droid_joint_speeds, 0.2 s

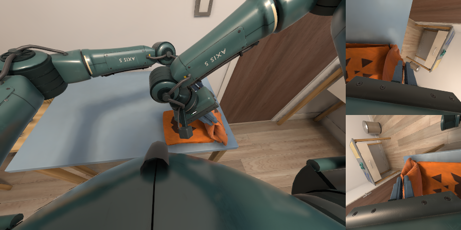R joints 120 9 -122 118 -70 98 -86, 324 -153 165, 1 -69 -73, -1 73 -69, 6. L joints 89 9 -95 78 -70 45 61, 486 -160 157, 1 -69 -72, 1 -72 69, 7. Torso joints 367. Base. Head -6 52. Camera 104 -7 488, 62 -6 -78, -10 -99 0

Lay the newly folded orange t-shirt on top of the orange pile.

[-0.26, -0.43, -0.03, -0.32, 0.00, 0.01, 0.18, 0.94, -0.19, 0.30, -0.01, 0.22, -0.03, -0.15, -0.18, 0.96, 0.000, 0.000, 0.000, 0.00, 0.00, 0.00]
